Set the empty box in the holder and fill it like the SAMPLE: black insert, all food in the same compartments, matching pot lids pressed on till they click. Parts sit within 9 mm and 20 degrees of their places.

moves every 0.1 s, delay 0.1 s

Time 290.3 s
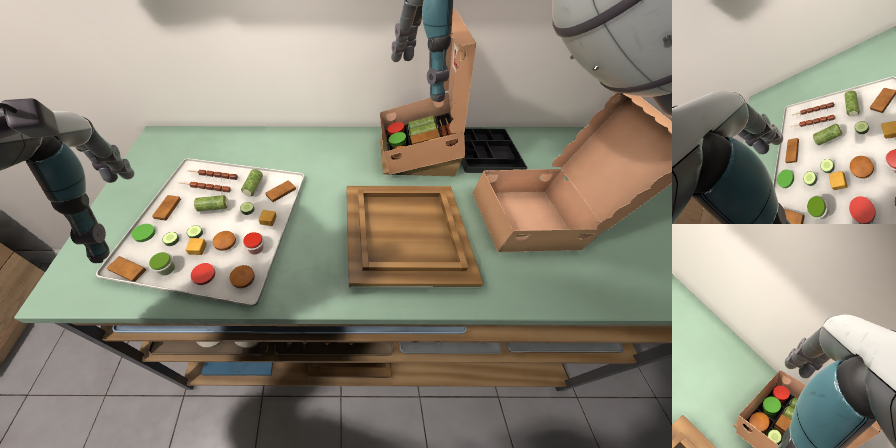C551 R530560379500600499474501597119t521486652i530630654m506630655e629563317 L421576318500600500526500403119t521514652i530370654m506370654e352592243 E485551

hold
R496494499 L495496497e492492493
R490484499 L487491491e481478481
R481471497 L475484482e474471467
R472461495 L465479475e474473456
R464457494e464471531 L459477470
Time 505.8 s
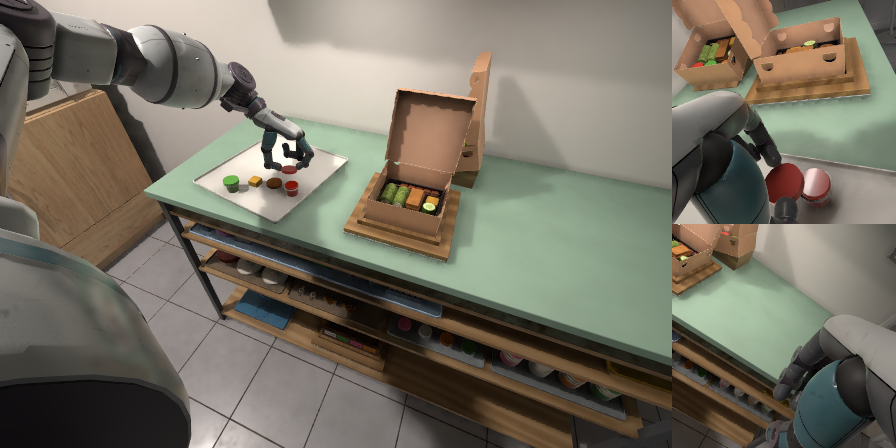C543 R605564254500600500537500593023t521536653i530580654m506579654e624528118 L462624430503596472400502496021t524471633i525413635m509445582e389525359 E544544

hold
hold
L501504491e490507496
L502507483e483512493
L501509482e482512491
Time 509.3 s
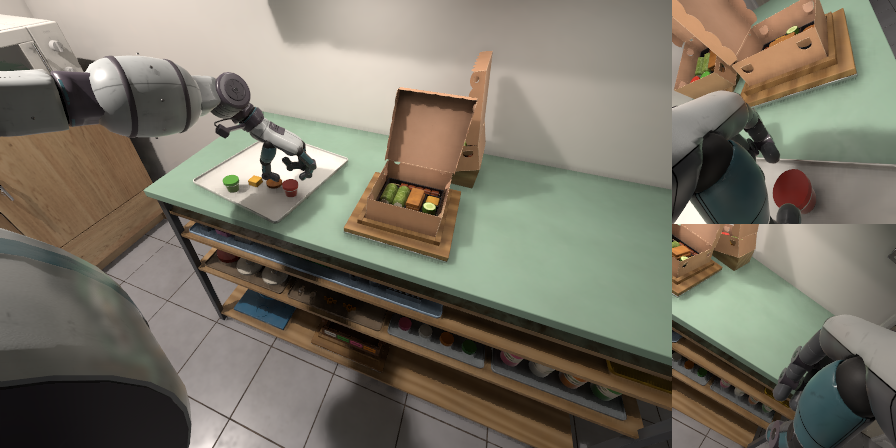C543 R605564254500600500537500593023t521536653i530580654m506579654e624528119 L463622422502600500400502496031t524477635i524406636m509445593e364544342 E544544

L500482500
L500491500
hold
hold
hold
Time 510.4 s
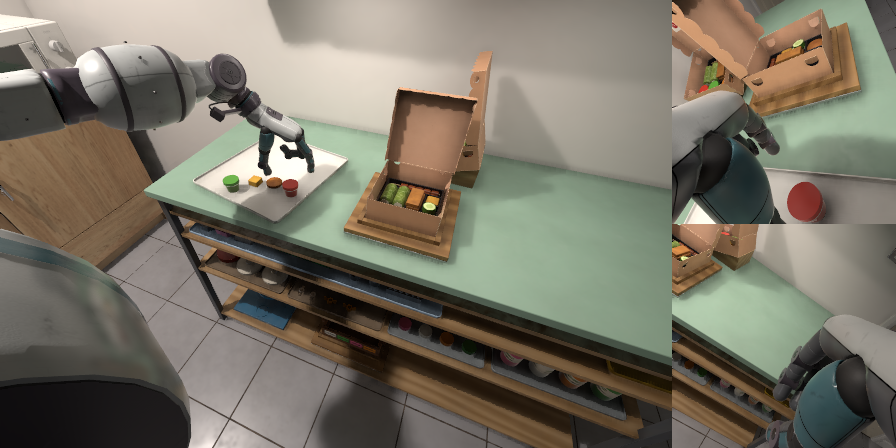C543 R605564254500600500537500593023t521536653i530580654m506579654e624528119 L463616422502600499400502496076t524506653i521375653m509445593e364545342 E544544

Lt498507499i501496499
Lt497503499
hold
hold
hold
hold
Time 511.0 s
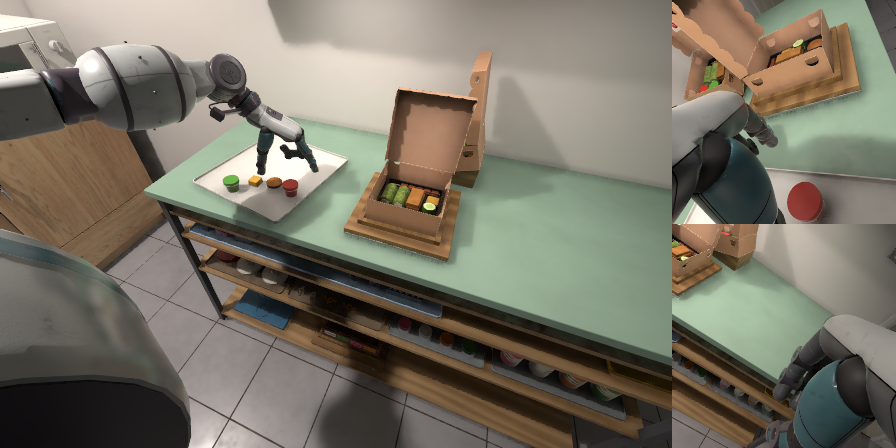C543 R605564254500600500537500593023t521536653i530580654m506579654e624528119 L463616422502600499400502496085t521513652i522371652m509445593e364545342 E544544

L495496502500495500500t500493502i499509502
L488492505500488499500t500489502i499512502
L481489507500481498500t500487501i499514501e482532478
L476488508501477498500t500488500i500511500e481535474
L474490509501474499500t500490500i500510500
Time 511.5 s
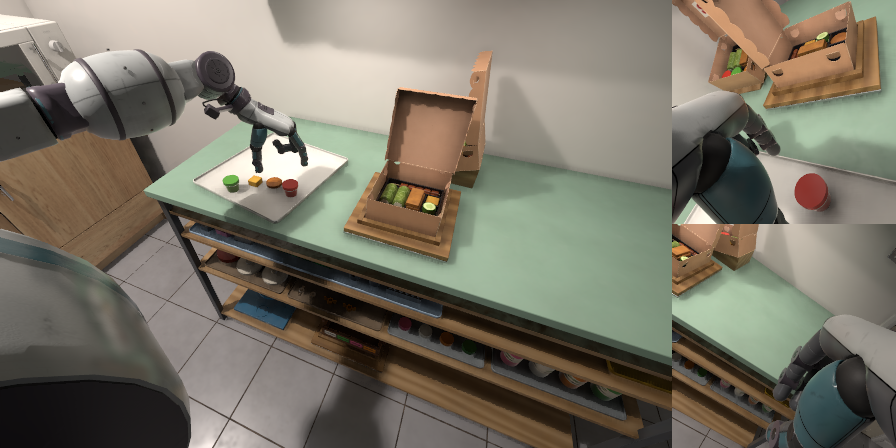C543 R605564254500600500537500593023t521536653i530580654m506579654e624528118 L456612425504600500404504473062t521499653i521387654m509445593e358556334 E544544

L474494510501473498500t500490500i500510500
L475499510501473498500t500489500i500511500
L474503510501472499500t500489500i500511500
L474508509502472499500t500490500i501511500
L474512509502473499500t500490500i500506500
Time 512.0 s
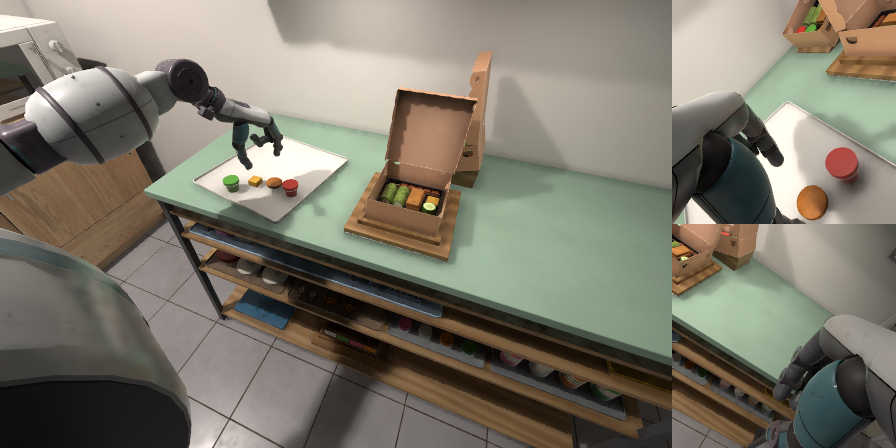C543 R605564254500600500537500593023t521536653i530580654m506579654e624528118 L443611430506600504428507431038t521483653i521404654m509445593e351569322 E544544

L475516509502475500500t500491500i500505500
L477517509502478500500t500498500i500504500
L482516507502483500500t500497500
L488513505501488500500t500499500
L494507503t500494499i500504499m500500497
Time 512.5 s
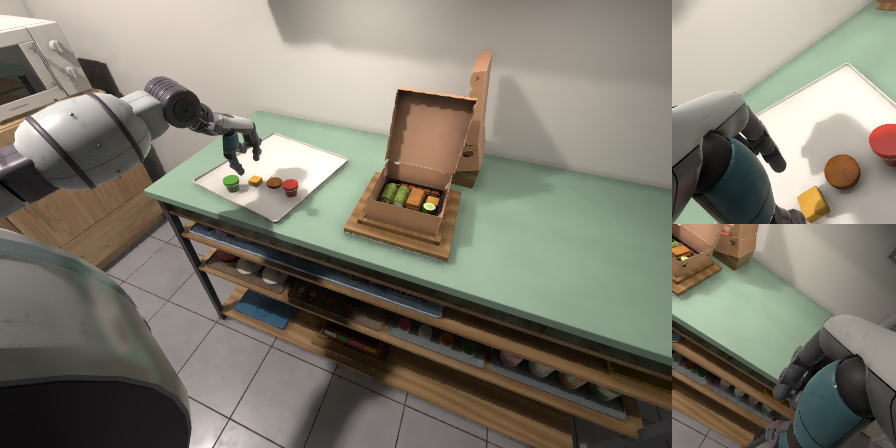C543 R605564254500600500537500593023t521536653i530580654m506579654e624528119 L432618434505599509455510411027t521475653i522410654m509445593e349575315 E544544

L498504501501498501500t500499500i500501500m499500500
Lt500497500i500502500
Lt500501500i500498501m500500502
L500499500500500500500t500501500
L504503499
L510510498
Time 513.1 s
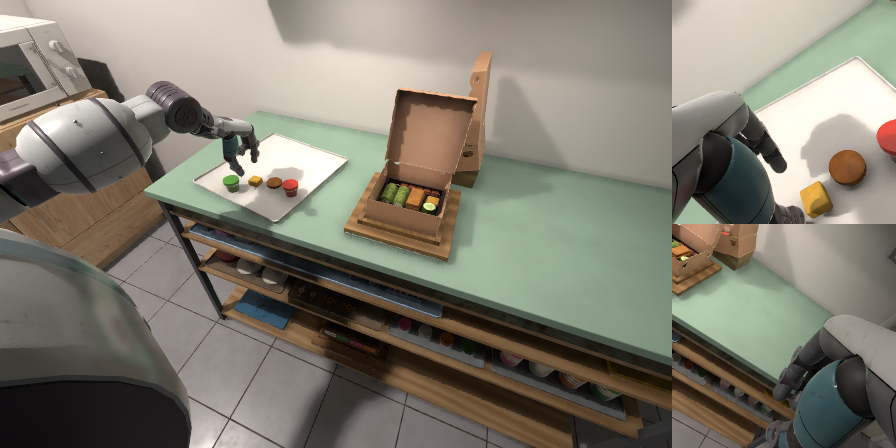C543 R605564254500600500537500593023t521536653i530580654m506579654e624528119 L432619434504599510457511410025t521473653i522410655m509445593e349576315 E544544

L511518497500501500500
L507523498
L501524500e501500501
L500519500e500498501
L500511500e500499500
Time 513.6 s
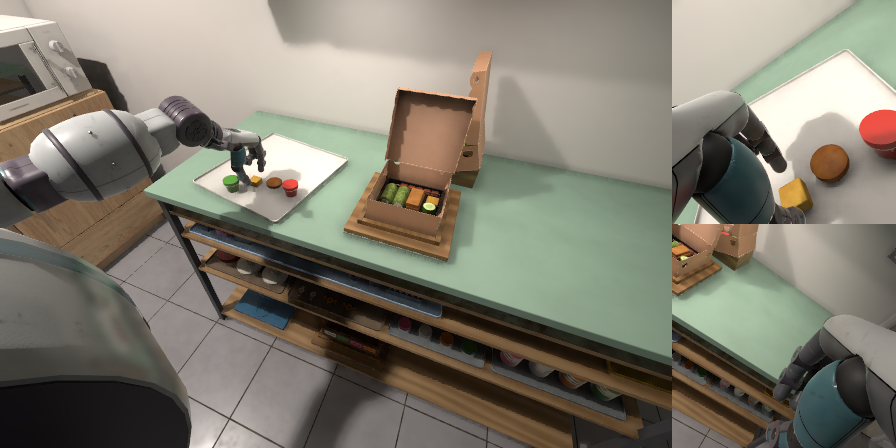C543 R605564254500600500537500593023t521536653i530580654m506579654e624528119 L435629433504599509456510411025t521474653i522410655m509445593e349575316 E544544

hold
Lt500499500i500502500
Lt500495500i500506500
hold
Li500506500
